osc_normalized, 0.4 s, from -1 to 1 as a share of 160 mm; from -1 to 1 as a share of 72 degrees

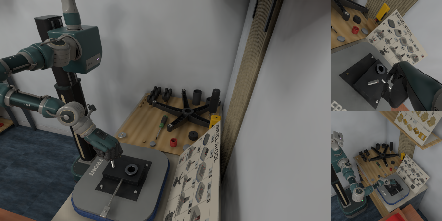R 430 -446 878, 4 -14 -99, 99 14 1, 1, tips 18 35 106, 18 60 108, 7 43 74, -10 40 66, -21 40 59. Base. Camera 741 -842 1429, -20 80 -57, 97 25 2

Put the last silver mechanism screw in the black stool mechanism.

[0.072, 0.570, 0.085, -0.010, -0.006, 0.142, 0.97, 0.000, 0.000, 0.000, 0.000, 0.000, 0.000, 0.000, 0.000, 0.000, 0.000, 0.000, 0.000, 0.000, 0.000, 0.000, 0.000, 0.000, 0.000]
